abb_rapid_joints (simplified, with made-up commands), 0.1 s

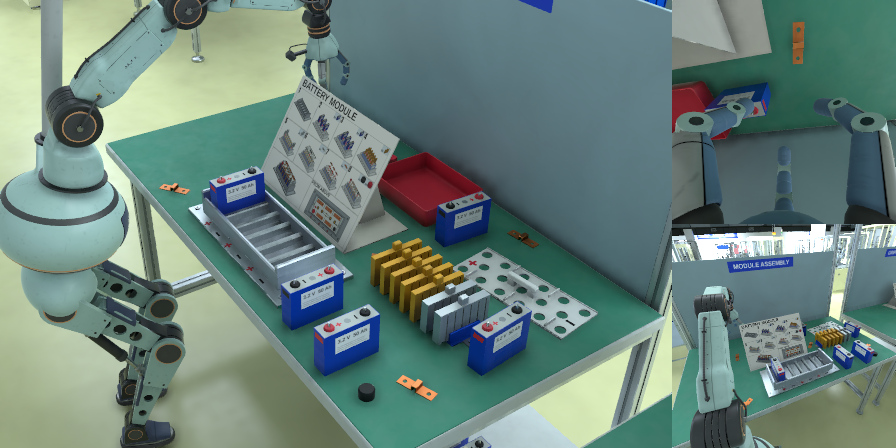R joints -10 35 57 -3 70 -58, 626 100 203, 13 0 -99, 37 93 5, 77, tips 0 -46 146, 40 23 147, -40 23 146. Torso joints 206. Base. Camera 65 -1906 1153, 23 80 -56, 96 -28 0
MoveAbsJ [-9.8,34.8,57.1,-3.4,70.4,-57.5], v10, fine, tool0;
g_MoveTo 76.8;
Set_thumb [0.0,-46.5,146.5];
Set_index [39.7,23.1,146.6];
Set_middle [-40.4,23.5,146.5];
Set_torso [205.8];
Set_base [0.0,0.0,0.0];

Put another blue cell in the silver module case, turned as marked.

MoveAbsJ [-8.0,37.1,53.9,-3.4,70.7,-49.7], v150, fine, tool0;
g_MoveTo 77.4;
Set_thumb [0.0,-46.7,146.5];
Set_index [40.0,23.3,146.6];
Set_middle [-40.8,23.6,146.5];
